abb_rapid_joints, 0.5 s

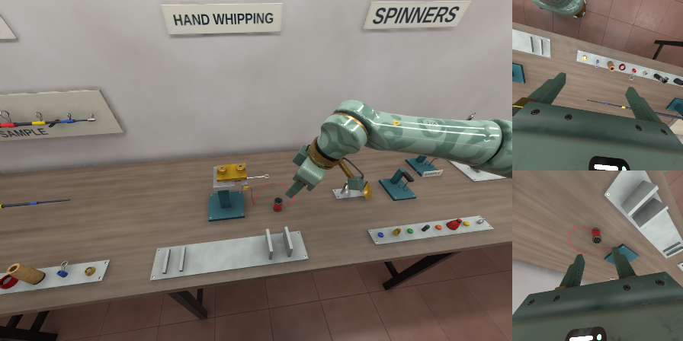R joints 95 51 -89 118 -124 83 173, 486 -160 142, 21 27 -94, -78 62 0, 50. L joints 150 86 -117 116 156 -138 85, 373 430 284, 0 0 -100, 0 100 0, 110. Torso joints 269. Base. Head -8 45. Camera 175 -12 526, 70 -10 -71, -14 -99 0
T_ROB_R: MoveAbsJ [94.9,51.3,-88.8,117.9,-123.6,82.7,172.6], vmax, fine, tool0;
T_ROB_R: g_MoveTo 50.5;
T_ROB_L: MoveAbsJ [149.8,85.6,-117.3,116.4,156.0,-138.2,84.8], vmax, fine, tool0;
T_ROB_L: g_MoveTo 110.0;
Set_torso [268.7];
Set_base [0.0,0.0,0.0];
Set_head [-8.1,45.0];

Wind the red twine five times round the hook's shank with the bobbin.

T_ROB_R: MoveAbsJ [83.5,46.5,-85.9,112.0,-131.6,79.9,172.6], vmax, fine, tool0;
T_ROB_L: MoveAbsJ [150.1,85.6,-117.2,116.4,156.4,-138.7,85.2], vmax, fine, tool0;
Set_torso [267.4];
Set_base [0.1,0.0,0.0];
